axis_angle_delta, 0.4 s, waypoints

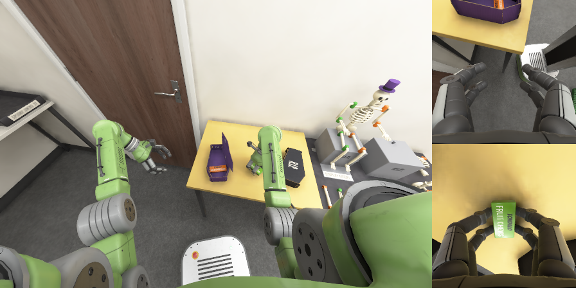R 442 -280 836, 0 0 -100, 50 -87 0, 35, tips 19 -26 146, 18 26 147, -18 26 146, -18 -26 146. L 492 172 919, -13 -56 -82, -99 16 5, 62, tips 18 39 146, 18 -39 147, -18 -39 147, -18 39 147. Base. Camera 108 -12 1509, 61 -10 -78, -16 -99 0

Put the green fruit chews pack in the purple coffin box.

right position: 0.0 0.0 3.2; rotation: -0.68 -0.71 -0.19 0.2; gripper: 2.1; thumb: 0.0 0.7 -0.2; index: 0.0 -1.2 -0.3; middle: 0.0 -1.2 -0.3; ring: 0.0 1.2 -0.3
left position: 0.0 0.1 0.0; gripper: 6.1; thumb: 0.0 0.0 0.0; index: 0.0 0.0 0.0; middle: 0.0 0.0 0.1; ring: 0.0 0.0 0.0
base: 0.0 0.0 0.0
